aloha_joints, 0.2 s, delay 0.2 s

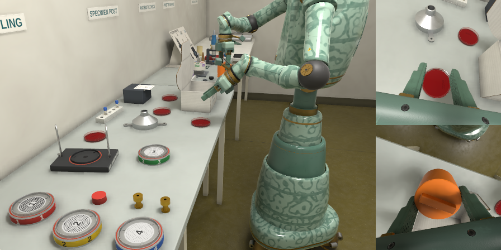R joints 57 26 -72 107 101 -122 84, 385 -81 190, 1 1 -100, -53 85 0, 68. L joints -2 41 -34 122 8 -68 -104, 417 241 134, 77 0 -63, 0 -100 1, 40. Torso joints 451. Base. Camera 197 1453 523, 22 -89 -39, -97 -23 -1
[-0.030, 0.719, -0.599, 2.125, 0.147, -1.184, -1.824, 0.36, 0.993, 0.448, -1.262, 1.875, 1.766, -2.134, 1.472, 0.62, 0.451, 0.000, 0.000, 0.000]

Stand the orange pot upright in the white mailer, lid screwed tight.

[0.011, 0.655, -0.554, 2.123, 0.300, -1.321, -1.783, 0.36, 1.018, 0.377, -1.265, 1.754, 1.749, -2.112, 1.555, 0.53, 0.451, 0.000, 0.000, 0.000]
